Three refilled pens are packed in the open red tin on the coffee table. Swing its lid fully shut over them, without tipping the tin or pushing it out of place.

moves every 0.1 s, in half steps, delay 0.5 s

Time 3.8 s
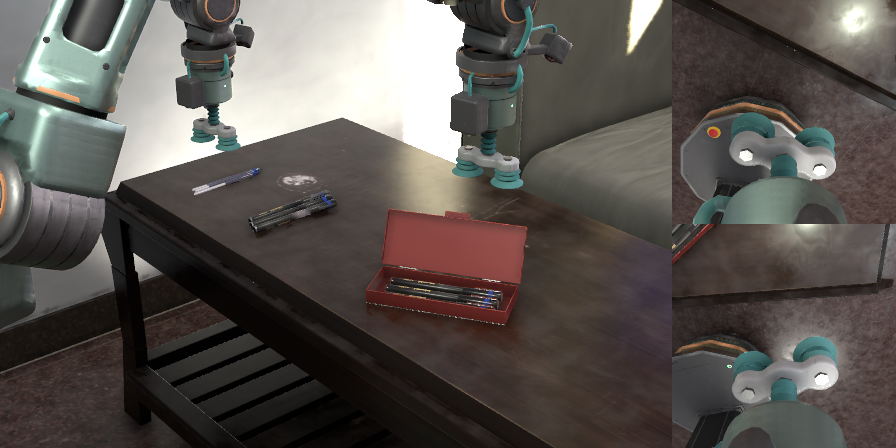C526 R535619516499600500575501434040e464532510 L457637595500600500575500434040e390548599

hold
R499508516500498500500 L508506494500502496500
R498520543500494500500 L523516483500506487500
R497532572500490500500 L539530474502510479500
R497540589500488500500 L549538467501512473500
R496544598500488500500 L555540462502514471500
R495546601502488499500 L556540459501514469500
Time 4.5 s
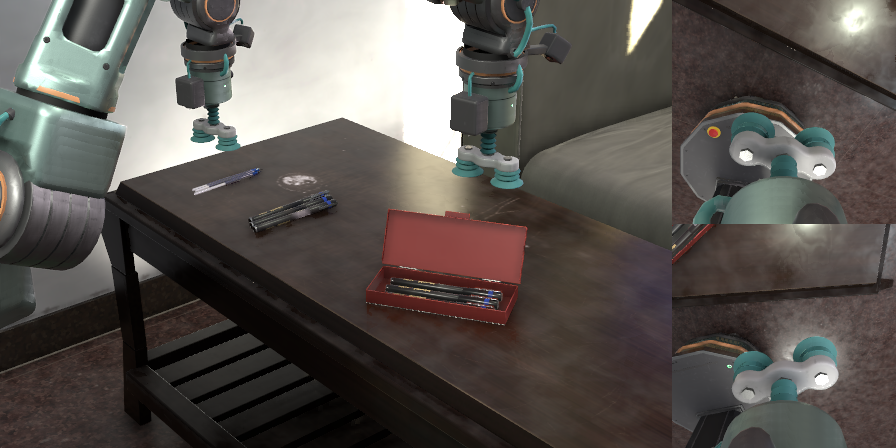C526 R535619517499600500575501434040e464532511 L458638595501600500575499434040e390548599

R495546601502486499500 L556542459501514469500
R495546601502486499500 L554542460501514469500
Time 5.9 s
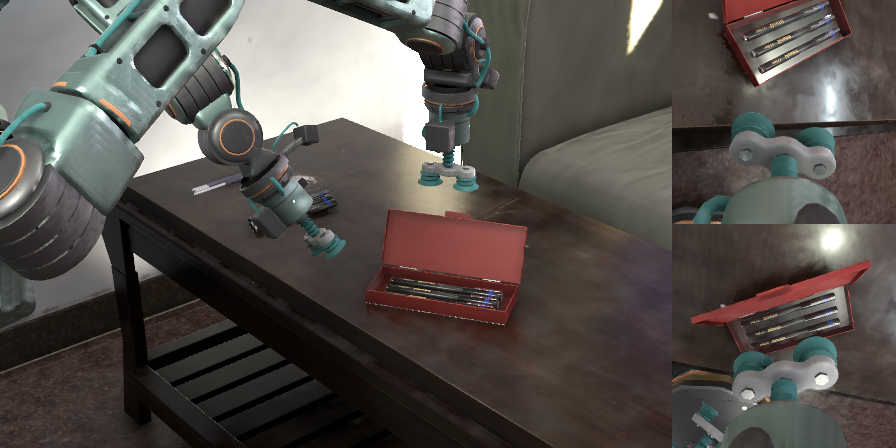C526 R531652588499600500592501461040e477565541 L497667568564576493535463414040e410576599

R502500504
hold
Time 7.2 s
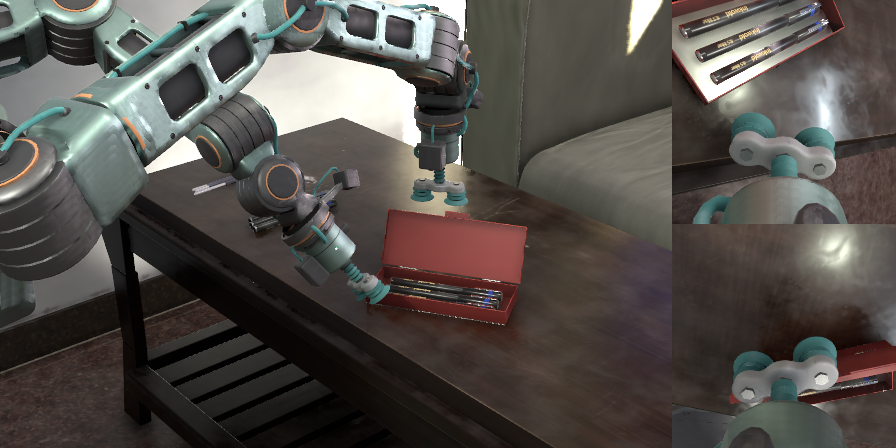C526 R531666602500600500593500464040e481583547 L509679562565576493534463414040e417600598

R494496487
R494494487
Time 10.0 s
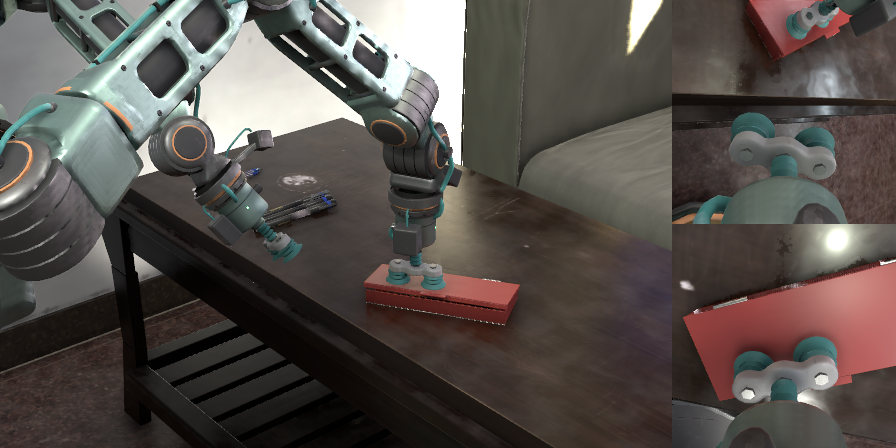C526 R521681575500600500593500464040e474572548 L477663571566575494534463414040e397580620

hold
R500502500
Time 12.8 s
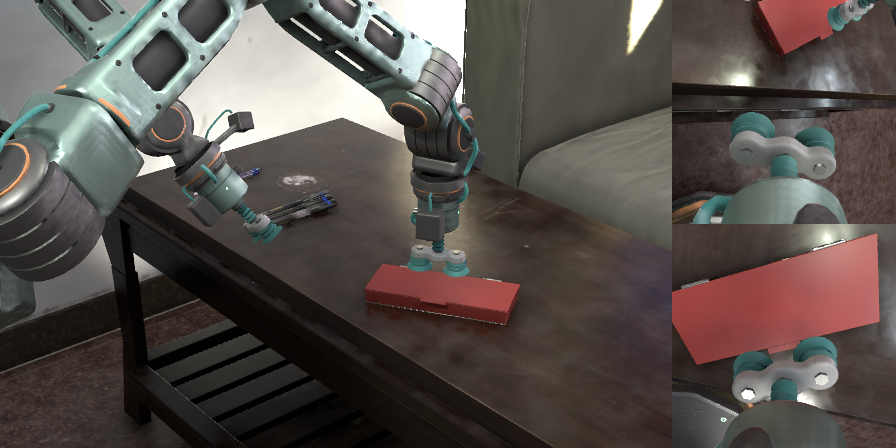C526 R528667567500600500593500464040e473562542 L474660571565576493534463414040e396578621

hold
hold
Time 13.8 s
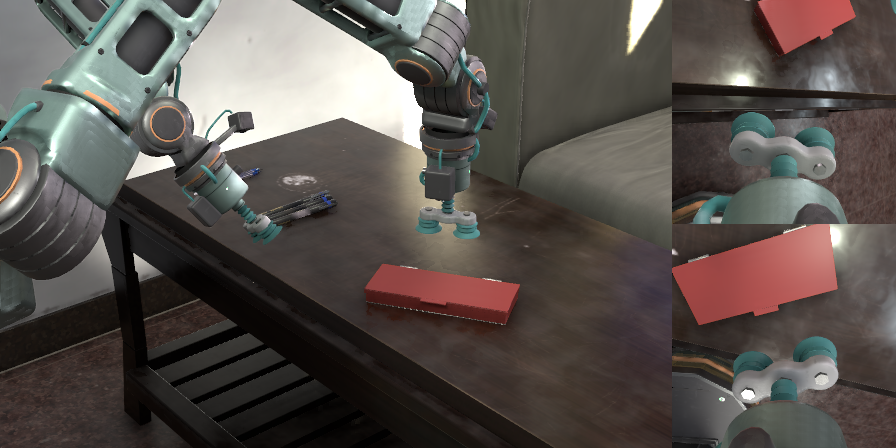C526 R530656561500600500593500464040e472555537 L474660571565576493534463414040e396578621

hold
hold
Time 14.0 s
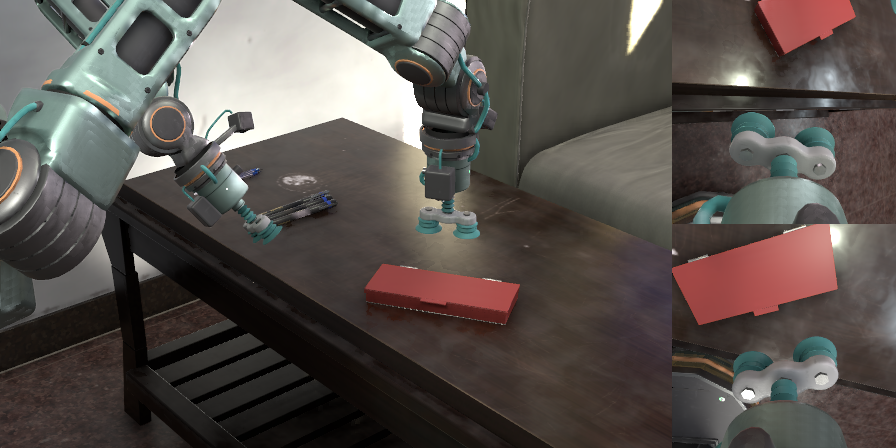C526 R530656561500600500593500464040e472555537 L474660571565576493534463414040e396578621

done
